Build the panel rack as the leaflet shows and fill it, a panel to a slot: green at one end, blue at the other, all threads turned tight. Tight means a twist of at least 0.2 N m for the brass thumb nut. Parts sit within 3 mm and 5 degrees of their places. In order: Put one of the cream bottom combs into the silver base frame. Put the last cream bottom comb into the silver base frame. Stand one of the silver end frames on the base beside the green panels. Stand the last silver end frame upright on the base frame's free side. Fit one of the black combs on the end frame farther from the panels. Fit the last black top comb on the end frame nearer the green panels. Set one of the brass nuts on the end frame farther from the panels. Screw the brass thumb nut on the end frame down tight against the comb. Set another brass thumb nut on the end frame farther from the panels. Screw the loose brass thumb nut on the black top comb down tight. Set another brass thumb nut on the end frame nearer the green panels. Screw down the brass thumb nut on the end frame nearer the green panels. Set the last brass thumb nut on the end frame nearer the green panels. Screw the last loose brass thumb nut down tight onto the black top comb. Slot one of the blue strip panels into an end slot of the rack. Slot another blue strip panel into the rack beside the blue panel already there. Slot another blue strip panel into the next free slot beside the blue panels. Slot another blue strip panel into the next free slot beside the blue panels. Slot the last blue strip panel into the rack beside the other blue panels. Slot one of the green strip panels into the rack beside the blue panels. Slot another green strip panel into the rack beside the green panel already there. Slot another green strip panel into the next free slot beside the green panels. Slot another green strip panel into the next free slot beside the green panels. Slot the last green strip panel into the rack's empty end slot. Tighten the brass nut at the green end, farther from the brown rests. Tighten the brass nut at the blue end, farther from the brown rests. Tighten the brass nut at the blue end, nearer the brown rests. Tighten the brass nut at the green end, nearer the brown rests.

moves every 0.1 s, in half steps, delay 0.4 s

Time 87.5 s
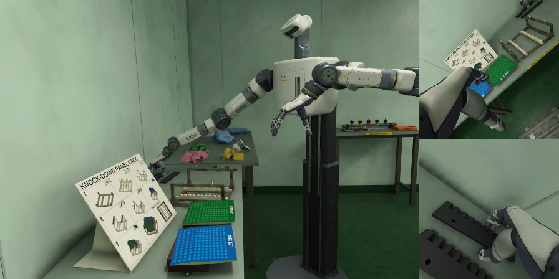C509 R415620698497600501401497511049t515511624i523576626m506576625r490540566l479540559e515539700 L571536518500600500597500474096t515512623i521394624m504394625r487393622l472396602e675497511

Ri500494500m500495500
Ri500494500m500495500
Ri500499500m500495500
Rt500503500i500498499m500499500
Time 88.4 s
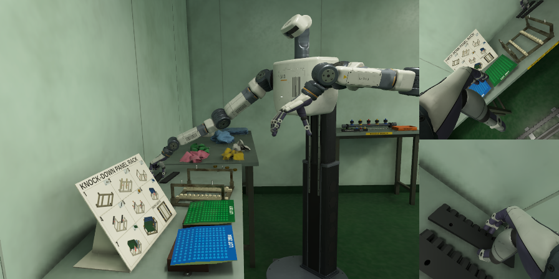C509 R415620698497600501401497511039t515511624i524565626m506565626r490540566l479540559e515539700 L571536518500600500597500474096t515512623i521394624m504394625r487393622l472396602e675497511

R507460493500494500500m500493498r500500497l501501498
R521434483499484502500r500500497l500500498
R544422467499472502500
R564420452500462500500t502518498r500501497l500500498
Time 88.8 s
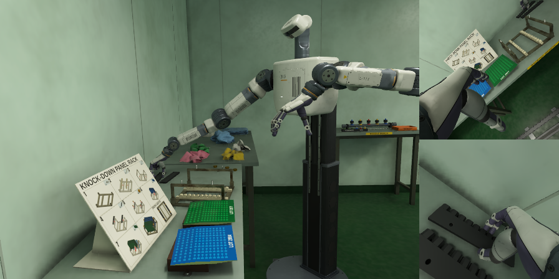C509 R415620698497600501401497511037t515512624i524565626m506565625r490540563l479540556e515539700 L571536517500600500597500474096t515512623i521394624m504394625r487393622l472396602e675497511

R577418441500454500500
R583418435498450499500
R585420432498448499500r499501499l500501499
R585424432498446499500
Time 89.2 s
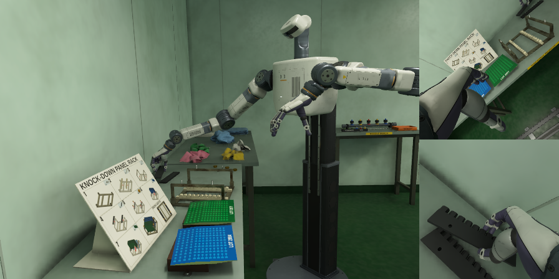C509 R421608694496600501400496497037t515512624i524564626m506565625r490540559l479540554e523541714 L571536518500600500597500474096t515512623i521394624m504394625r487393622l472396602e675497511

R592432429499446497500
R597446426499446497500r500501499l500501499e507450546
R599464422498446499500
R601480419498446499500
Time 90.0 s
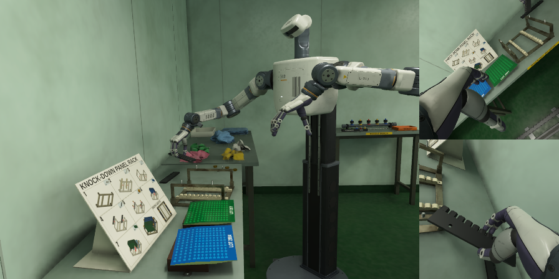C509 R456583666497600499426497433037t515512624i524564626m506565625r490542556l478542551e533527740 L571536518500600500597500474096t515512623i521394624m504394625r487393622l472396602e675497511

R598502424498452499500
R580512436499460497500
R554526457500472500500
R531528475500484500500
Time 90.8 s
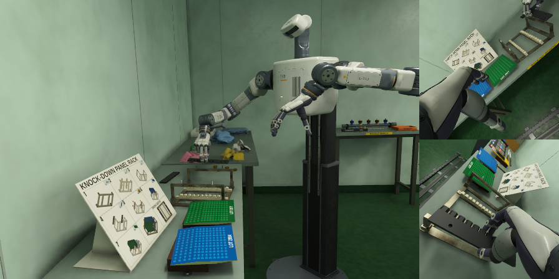C509 R492586639498600497478497403037t515512625i524564626m506565625r490542556l478542551e533531737 L571536517500600500597500474096t515512623i521394624m504394625r487393622l472396602e675497511

hold
R496502492499502494500
R491504484498502489500
hold
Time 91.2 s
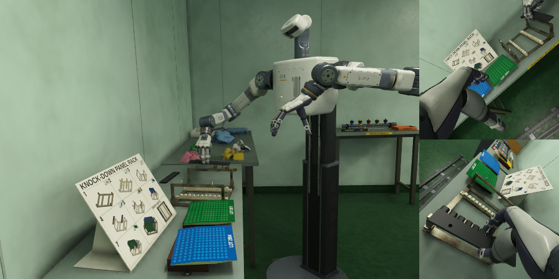C509 R493587638499600497479496402037t515512625i524564626m506565625r490542556l478542551e533533736 L571536518500600500597500474096t515512623i521394624m504394625r487393622l472396602e675497511

R497500493t503518498i498490497r500501499
hold
hold
hold
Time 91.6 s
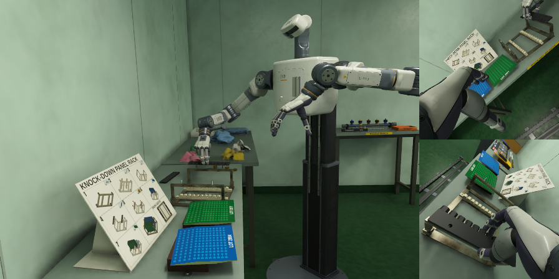C509 R492588636503600496478496402037t515512625i524564626m506565625r490542556l478542551e532534734 L571536518500600500597500474096t515512623i521394624m504394625r487393622l472396602e675497511

R500512500500498500500
R500520500
R502518501501498498500
hold
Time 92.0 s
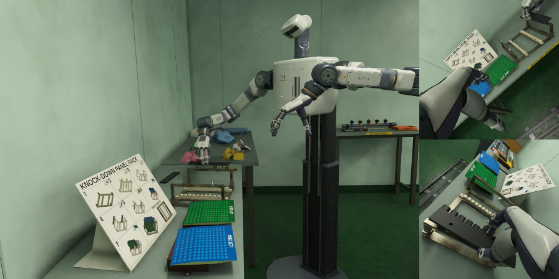C509 R492588636504600496478497402037t516512625i524564626m506564625r490543556l478542551e532534734 L571536518500600500597500474096t515512623i521394624m504394625r487393622l472396602e675497511

hold
hold
R499502502500498500500
R499500502500494500500t500518497m500494498
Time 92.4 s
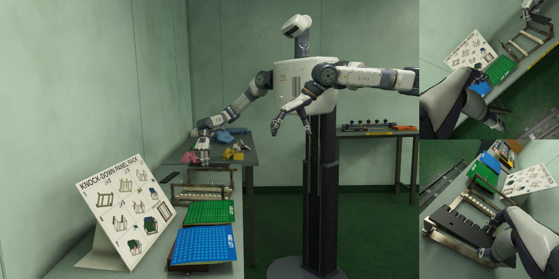C509 R492590636504600496479497402037t516512625i524564626m506564625r490543556l478542551e532535733 L571536518500600500597500474096t515512623i521394624m504394625r487393622l472396602e675497511

R499504502
R499508502
R500506500
hold
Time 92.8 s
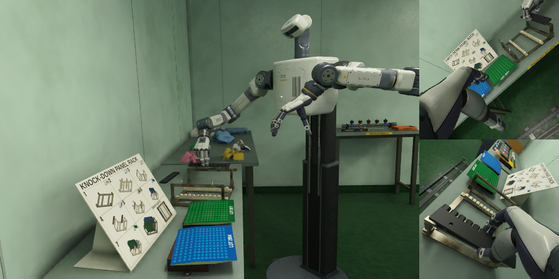C509 R492590636504600496480497402037t516512625i524564626m506564625r490543556l478542551e532535733 L571536518500600500597500474096t515512623i521394624m504394625r487393622l472396602e675497511

hold
hold
R500500500501502503500
R499500497499504504500
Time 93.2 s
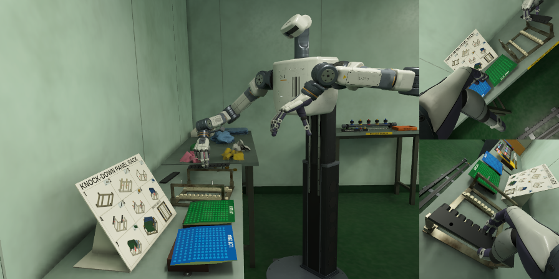C509 R492591636504600496482497402037t515513624i524564626m507565625r490543556l478542551e532535733 L571536518500600500597500474096t515512623i521394624m504394625r487393622l472396602e675497511

R501502498502504508500
R501504498503502509500
R503504499503500507500
hold
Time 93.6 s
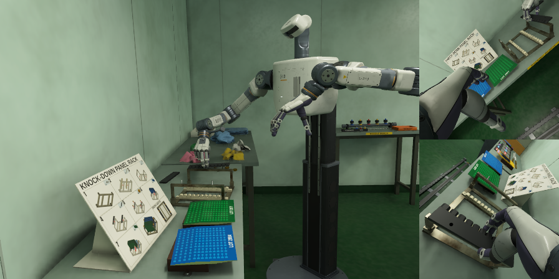C509 R492591636503600496481497402037t515513624i524564626m507565625r490543556l478542551e532535733 L571536518500600500597500474096t515512623i521394624m504394625r487393622l472396602e675497511

hold
hold
R499510502499500497500
R499518502
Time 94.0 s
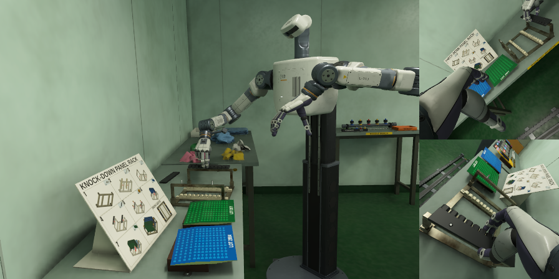C509 R492592636498600498480497402037t515513624i524564626m507565625r490543556l478542551e533536733 L571536518500600500597500474096t515512623i521394624m504394625r487393622l472396602e675497511

R500516500499500497500
hold
hold
hold
Rt501509500i499495499m500497499
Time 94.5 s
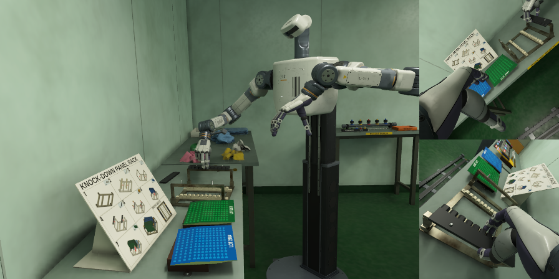C509 R492593636499600497480497402037t515513624i524564626m507565625r490543556l478542551e533536733 L571536518500600500597500474096t515512623i521394624m504394625r487393622l472396602e675497511

Rt501500500i500499500m500499500
Rt500498500i500502500m500502500
Rt500496500i500504500m500504500
Rt500492500i500516499m500517500r500499502l500499501
Rt500491500i500520499m500519500r500498506l500500503
Rt500497500i500514499m500513499r500499504l500499503
Rt500504500r500499503l501498506
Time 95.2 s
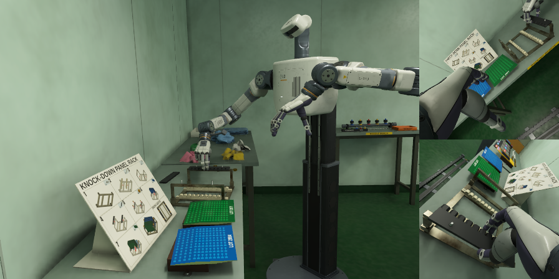C509 R492594636500600497480497402041t515510624i524566626m507566626r490543556l478542551e533537732 L571536518500600500597500474096t515512623i521394624m504394625r487393622l472396602e675497511

Rt500506500r500499505
Rt500505500l500500503
R500488500i500499500r500500504l500500502
R500464500
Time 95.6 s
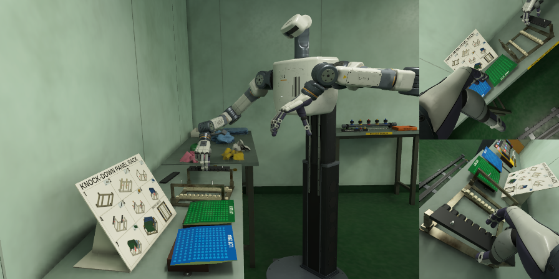C509 R492594636500600497480497402066t515503624i524585625m507584625r490541560l478541554e533537733 L571536518500600500597500474096t515512623i521394624m504394625r487393622l472396602e675497511

R500438500
R500420500
R500418500
R499430502
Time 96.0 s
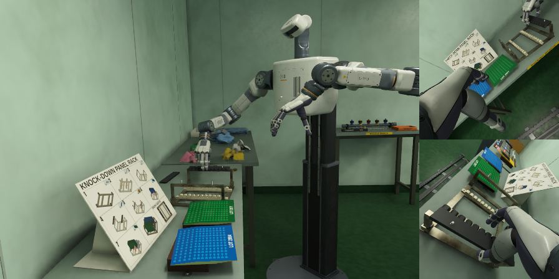C509 R492593636500600497480497402061t515509624i524585625m507584625r490540565l478540559e533537733 L571536518500600500597500474096t515512623i521394624m504394625r487393622l472396602e675497511

R500452500
hold
hold
hold
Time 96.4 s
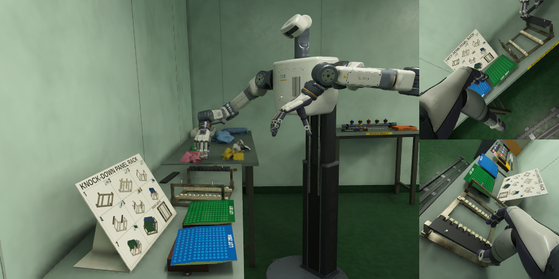C509 R492577636500600497480497402060t515509624i524584625m507584625r490540566l478540559e530531735 L571536518500600500597500474096t515512623i521394624m504394625r487393622l472396602e675497511

B500501499
B504505489
B511512472
B517520456
R496502495 B519524450
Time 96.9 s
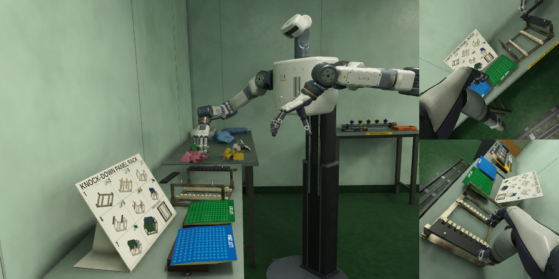C509 R492573636500600497480497402060t515509624i524584625m507584625r490540566l478540559e528528736 L571536518500600500597500474096t515512623i521394624m504394625r487393622l472396602e675497511

B516522454
B511517465
R504498505 B505508483
hold
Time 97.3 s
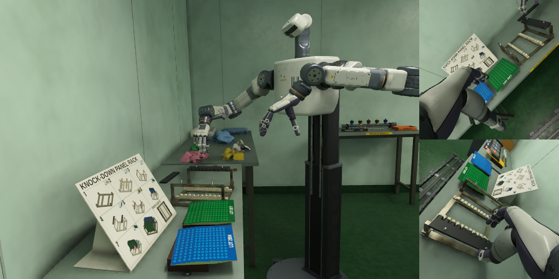C509 R491573641500600497471497404060t515509624i524584625m507584625r490540566l478540559e535528736 L558535516500600500593500465096t515512623i521394624m504394625r487393622l472396602e664497502

hold
hold
hold
hold
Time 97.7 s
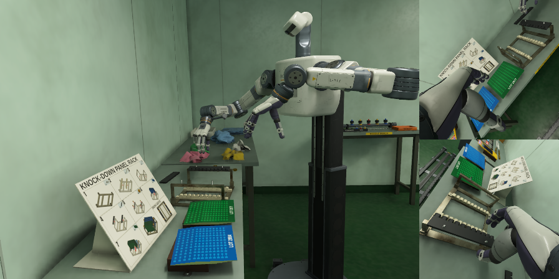C509 R491573645499600497463497407060t515509624i524584625m507584625r490540566l478540559e545528736 L547536514500600501590500457096t515512623i521394624m504394625r487393622l472396602e648497489

hold
hold
hold
R498500503
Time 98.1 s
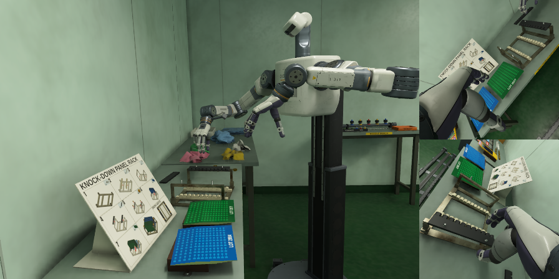C509 R491573645499600497463497407060t515509624i524584625m507584625r490540566l478540559e545528737 L547536515500600500590500457096t515512623i521394624m504394625r487393622l472396602e648497490

R487502505501508498500
R466508518505520496500
R442512535508536496500
R418514556509552494500e486494495
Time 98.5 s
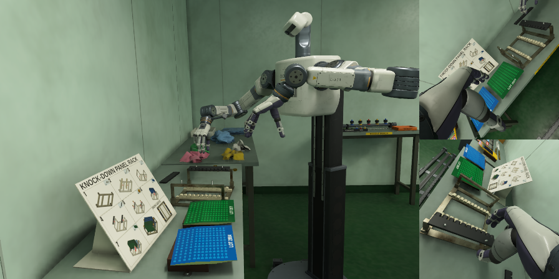C509 R491573645499600497463497407060t515509624i524584625m507584625r490540566l478540559e545528737 L547536515500600500590500457096t515512623i521394624m504394625r487393622l472396602e648497490

R397514573509566494500e480490494
R384512588509578497500e478490490
R379508599508586498500e479492488
R382502609506588502500e479492488
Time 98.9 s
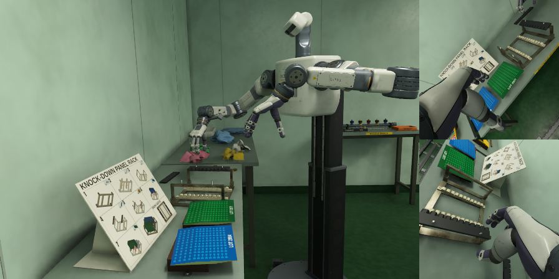C509 R483575650502600501447502415060t515509624i524584625m507584625r490540566l478540559e544529736 L547536514500600500590500457096t515512623i521394624m504394625r487393622l472396602e648497490

R391496614503588507500e479494488
R401490614500584510500e481494489
R417486603499576512500e482492490
R434486590499564512500e484492492
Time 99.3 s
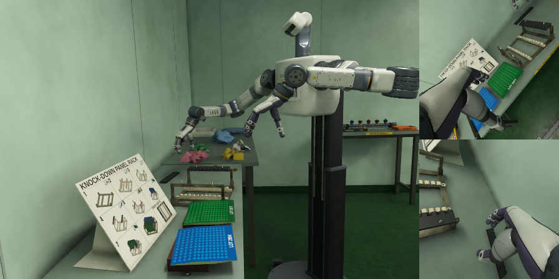C509 R460577668506600504411507454060t515509624i524584625m507584625r490540566l478540559e540527734 L547536514500600500590500457096t515512623i521394624m504394625r487393622l472396602e648497490

R453488569499548512500e489494495
R471492546502530508500e494496498
R488494521501514506500
hold
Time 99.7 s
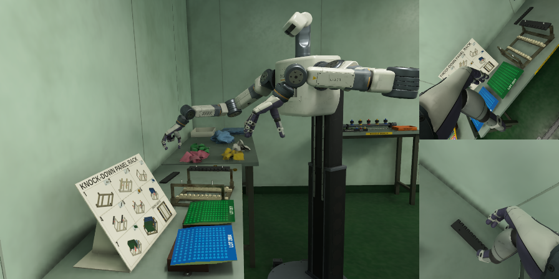C509 R441575690502600501400502508060t515509624i524584625m507584625r490540566l478540559e536525732 L547536515500600500590500457096t515512623i521394624m504394625r487393622l472396602e648497490

hold
R500500500
hold
R500510500
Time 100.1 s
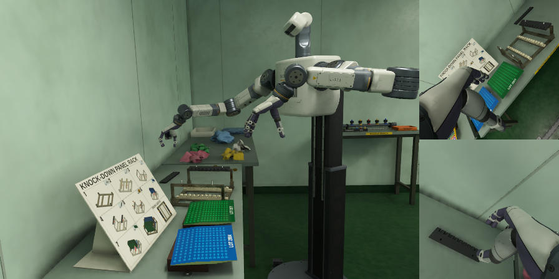C509 R436573698497600500404497527060t515509624i524584625m507584625r490540566l478540559e534524731 L547536514500600500590500457096t515512623i521394624m504394625r487393622l472396602e648497490

R500538500
R500572500501500498500
R500604500
R498622499
R501624498
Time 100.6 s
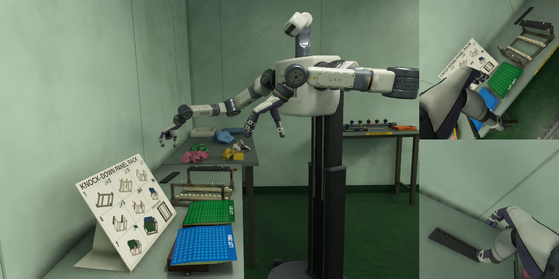C509 R436575698497600501404497527060t515509624i524584625m507584625r490540566l478540559e534525731 L547536514500600500590500457096t515512623i521394624m504394625r487393622l472396602e648497490

R501610498
R500590500
R500566500
R500534500
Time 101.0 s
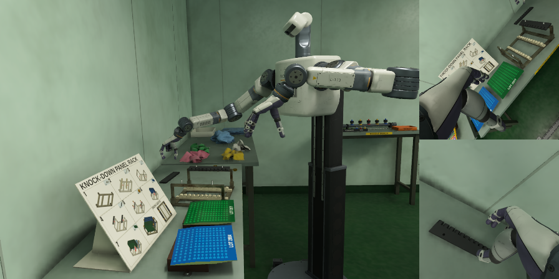C509 R436596698498600501404498527060t515509624i524584625m507584625r490540566l478540559e535532726 L547536514500600500590500457096t515512623i521394624m504394625r487393622l472396602e648497490

hold
R500500500
hold
hold
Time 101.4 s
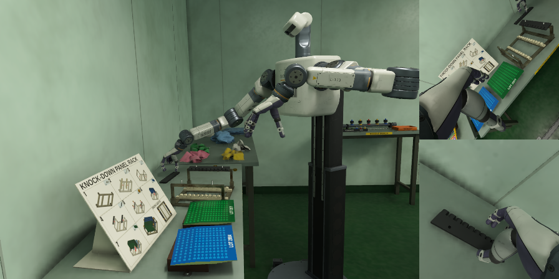C509 R436612698498600501404498527060t515509624i524584625m507584625r490540566l478540559e535539719 L547536514500600500590500457096t515512623i521394624m504394625r487393622l472396602e648497490

R500514500
R500530500
R500542500
R500540500
R500528500
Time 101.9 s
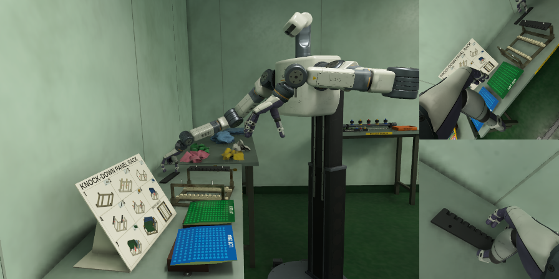C509 R436613698498600501404497527060t515509624i524584625m507584625r490540566l478540559e535540718 L547536514500600500590500457096t515512623i521394624m504394625r487393622l472396602e648497490

R500512500
hold
hold
Rt500501500
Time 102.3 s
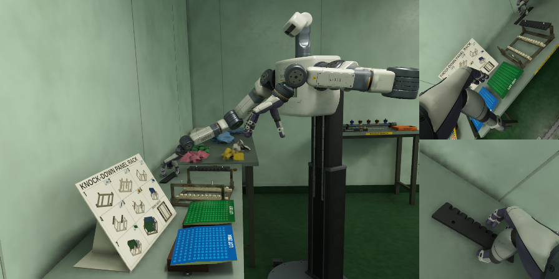C509 R436620698498600501404498527060t515509624i524584625m507584625r490540566l478540559e535542714 L547536514500600500590500457096t515512623i521394624m504394625r487393622l472396602e648497490

Rt500505500i500495500m500495500
hold
Ri500495500m500495500
Rt500505500i500495500m500495500
Rt500505500i500495500m500495500
Rt500505500i500495500m500495500
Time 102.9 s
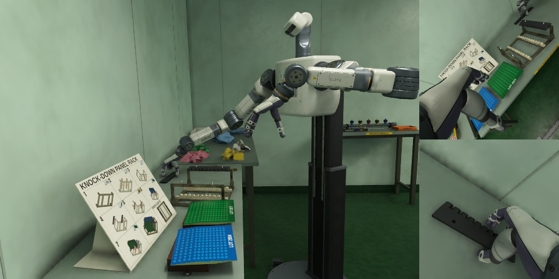C509 R436621697498600501404498527059t515509624i524583625m507583625r490540566l478540559e534543713 L547536514500600500590500457096t515512623i521394624m504394625r487393622l472396602e648497490

Rt501500500i500495500m500496500
Rt500499500i500495500m500496500
Ri500495500m500496500
Ri500495500m500496500
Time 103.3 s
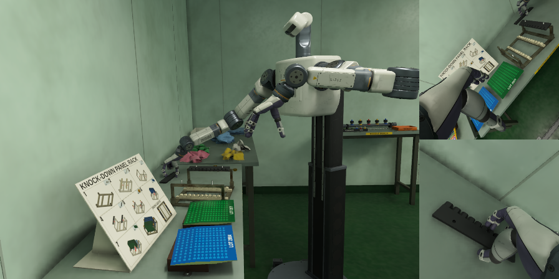C509 R436621697498600501404498527050t515511624i524576625m507576625r490540566l478540559e534543713 L548536514500600500590500457096t515512623i521394624m504394625r487393622l472396602e648497490

Ri500495500m500496500
Ri500494500m500496500
Ri500494500m500496500
Ri500499499m500496500
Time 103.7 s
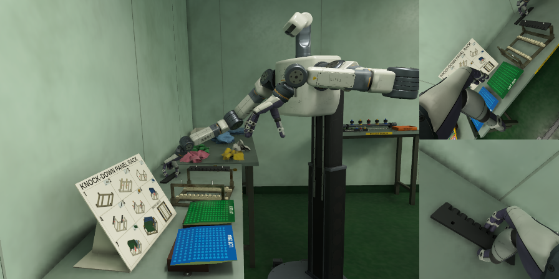C509 R436621697498600501404498527045t515510624i524570625m507571625r490540566l478540559e534543713 L547536514500600500590500457096t515512623i521394624m504394625r487393622l472396602e648497490

Rt500501500i500501499m500496500
Rt500501500m500498500
Rt500508500i499495500
Rt501514499i499492499m499496498r500500497l501500498
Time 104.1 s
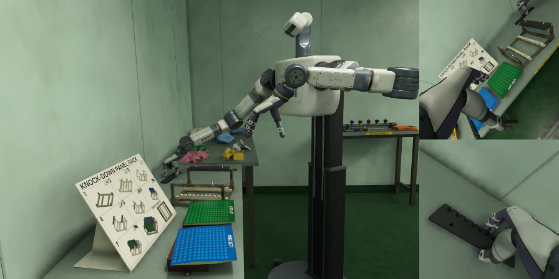C509 R435621698498600501404498527040t515510624i524565626m507566625r490540566l478540559e534543713 L547536514500600500590500457096t515512623i521394624m504394625r487393622l472396602e648497490

Rt501518498i499491498m499494497
Rt501518498r500500497l501500497
R500496500t501519498i499491498m500493498r500500497
R499474502r500500497l500500498
